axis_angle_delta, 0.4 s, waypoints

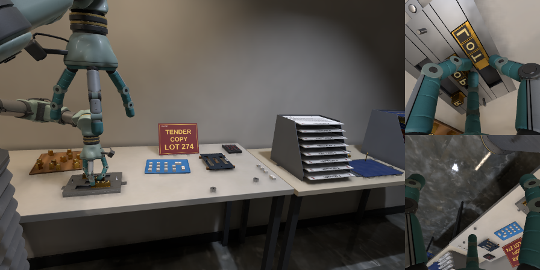R 421 -166 411, 0 0 -100, 0 100 0, 142, tips 0 -82 147, 71 41 147, -71 41 147. L 405 303 46, 0 -10 -100, -20 -97 10, 25, tips 0 36 147, 16 0 143, -9 -4 147. Base. Camera 415 -653 519, 42 86 -29, 90 -43 6

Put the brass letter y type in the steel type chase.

right position: -0.1 0.0 0.0; rotation: 0.54 -0.84 0.05 0.1
left position: -3.3 9.3 3.0; rotation: -0.79 0.36 -0.49 0.1; gripper: 2.2; thumb: 0.0 -0.2 -0.1; index: -0.6 -0.5 0.3; middle: 0.0 -0.1 0.0
base: 0.0 0.0 -0.1
